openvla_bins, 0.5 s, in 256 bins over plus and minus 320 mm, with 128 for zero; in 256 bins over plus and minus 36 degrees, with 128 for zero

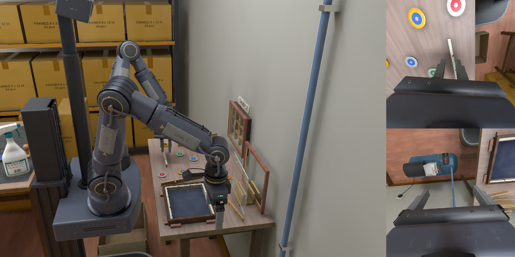R 66 265 1013, -1 90 43, -18 -42 89, 110. L -137 109 1635, -1 91 42, -100 -5 8, 25. Base. Camera 876, 1 -90 -43

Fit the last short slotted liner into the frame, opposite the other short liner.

128 128 128 128 128 128 255 123 135 143 129 84 106 59 128 128 128
